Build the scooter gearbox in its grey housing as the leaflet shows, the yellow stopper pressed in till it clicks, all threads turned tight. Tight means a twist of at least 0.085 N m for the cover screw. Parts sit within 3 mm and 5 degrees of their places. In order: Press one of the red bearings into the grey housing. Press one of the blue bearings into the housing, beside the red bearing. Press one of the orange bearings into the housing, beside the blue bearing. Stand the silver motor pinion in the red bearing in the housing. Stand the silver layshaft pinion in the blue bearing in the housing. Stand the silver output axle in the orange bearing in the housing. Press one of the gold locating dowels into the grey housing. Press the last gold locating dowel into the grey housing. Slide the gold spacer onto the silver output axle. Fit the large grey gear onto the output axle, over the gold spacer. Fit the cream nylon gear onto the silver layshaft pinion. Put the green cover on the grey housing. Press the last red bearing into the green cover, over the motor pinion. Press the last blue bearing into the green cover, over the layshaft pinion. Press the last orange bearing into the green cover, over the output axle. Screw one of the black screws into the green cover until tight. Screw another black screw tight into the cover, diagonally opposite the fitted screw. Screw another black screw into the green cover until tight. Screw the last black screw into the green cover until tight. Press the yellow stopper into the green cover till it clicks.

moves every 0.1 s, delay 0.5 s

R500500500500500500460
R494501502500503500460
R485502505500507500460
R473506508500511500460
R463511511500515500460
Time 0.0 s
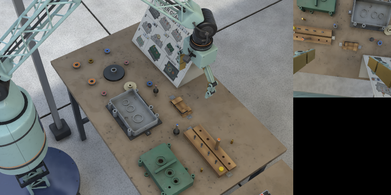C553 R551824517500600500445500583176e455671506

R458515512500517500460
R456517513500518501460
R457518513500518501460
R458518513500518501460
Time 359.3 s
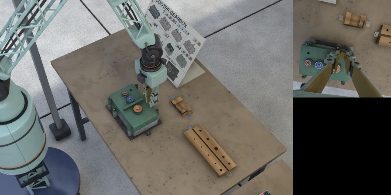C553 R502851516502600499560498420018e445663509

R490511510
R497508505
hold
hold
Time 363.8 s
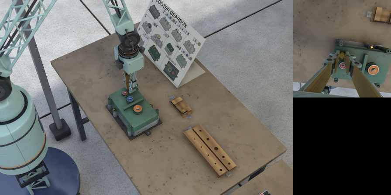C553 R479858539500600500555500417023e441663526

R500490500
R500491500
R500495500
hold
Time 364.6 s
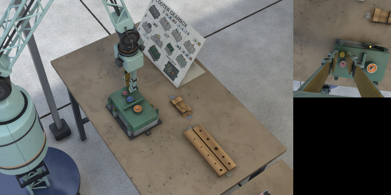C553 R479855539501600500555499417030e438660525

hold
hold
hold
R500503500
R500508500
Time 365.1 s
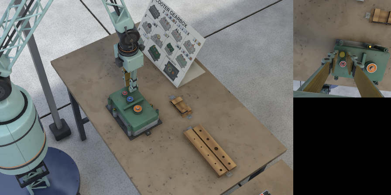C553 R479854539501600500555499417027e438660525

R499512500
R499513500
R499515499
hold
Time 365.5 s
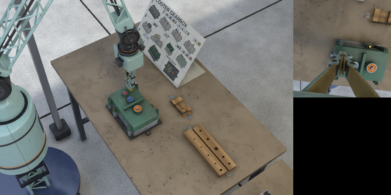C553 R479854539501600500555499417000e438660525

hold
R499503500
R499490500
R499469500
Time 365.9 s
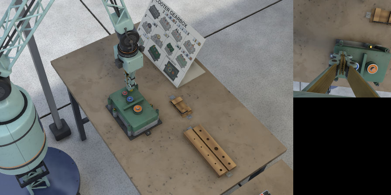C553 R479856539501600500555499417000e439661525

R500450499500500500540
R500447500500500500540
R500456500500500500540
R500470500500500501540
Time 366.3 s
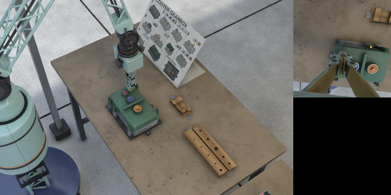C553 R479856539501600500555499417000e439661525

R500481500500500501540
R501491500500500501540
R500497500500500501539
hold
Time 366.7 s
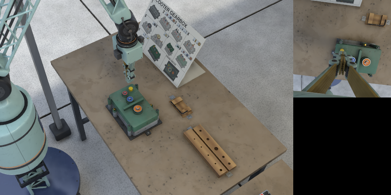C553 R479842538501600500555499417000e425651520

hold
hold
hold
hold
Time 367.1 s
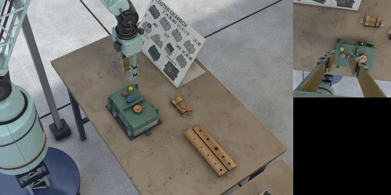C553 R479830538501600500555499417048e417646517

hold
hold
hold
hold
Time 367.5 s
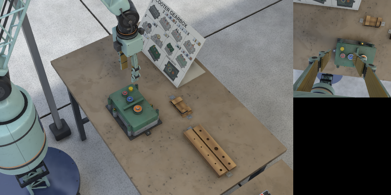C553 R479830538500600500555500417080e417647517

hold
hold
hold
hold
